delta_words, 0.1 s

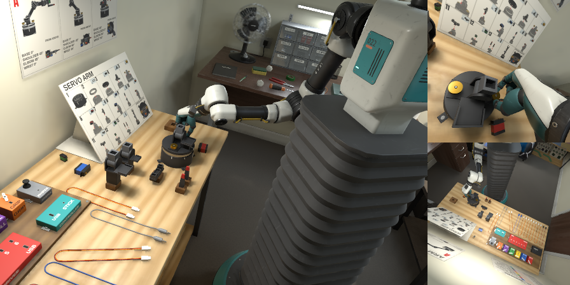R 0 665 1049, 0 100 1, -80 -1 60, 7, tips 11 31 123, 19 62 125, 7 45 63, -10 41 57, -22 41 51. Base. Camera 758, 10 55 83, 99 -17 0

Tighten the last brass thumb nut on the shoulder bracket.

R left 1 up 1 near 2 cw 5 close 7t511525491i501476490m500500500r499501499l500500500 B500500500
